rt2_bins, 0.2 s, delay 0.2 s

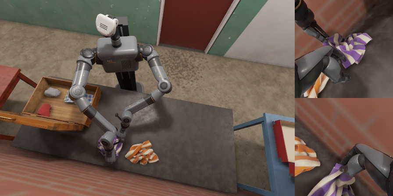R 773 -101 885, 0 1 -100, 99 -12 0, 0, tips 16 36 124, 24 51 125, 6 54 124, -13 48 121. L 606 -48 832, -1 0 -100, -88 48 1, 45, tips 17 -16 124, 26 -78 125, 6 -78 124, -15 -78 121. Base. Camera 797 108 1999, -39 7 -92, 12 99 3

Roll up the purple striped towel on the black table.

0 128 128 128 128 128 128 255 128 128 128 128 128 128 128 128 128 128 128 128 129 128 128 128 128 128 135 128 128 128 128 128 128 128 128 128 128 128 128 128 128 128
